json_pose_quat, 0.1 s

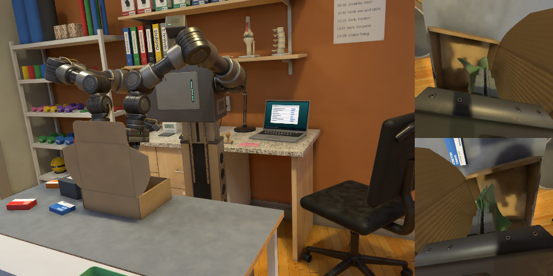R 526 -146 188, 26 9 -96, -96 13 -25, 4. L 543 4 189, 25 -6 -97, 96 -13 25, 3. Base. Camera 1526 698 546, -90 -36 -24, -36 93 -7
{"right": {"position": [0.526, -0.146, 0.188], "rotation": [0.132, -0.657, 0.740, -0.053], "gripper": 0.004}, "left": {"position": [0.543, 0.004, 0.189], "rotation": [0.105, 0.748, 0.651, 0.073], "gripper": 0.003}, "base": [0.000, 0.000, 0.000]}

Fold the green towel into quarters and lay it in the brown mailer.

{"right": {"position": [0.547, -0.149, 0.143], "rotation": [0.168, -0.654, 0.731, -0.097], "gripper": 0.000}, "left": {"position": [0.564, 0.001, 0.144], "rotation": [0.147, 0.741, 0.645, 0.112], "gripper": 0.000}}
